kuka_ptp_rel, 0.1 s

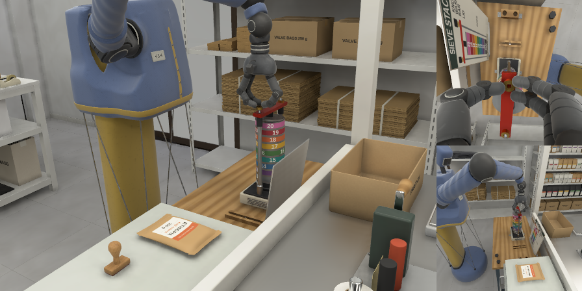R joints 128 35 -123 111 -71 25 -19, 718 -208 1137, -1 0 -100, -100 0 1, 10, tips 0 -19 159, 15 14 160, -15 13 160. Torso joints 719. Base. Camera 1409 -1475 1556, -53 77 -36, 83 55 -4

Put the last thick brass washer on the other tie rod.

PTP_REL {A1 -0.21, A2 0.02, A3 -0.06, A4 -0.04, A5 0.09, A6 -0.21, A7 -0.05}
GRIP(0.0)
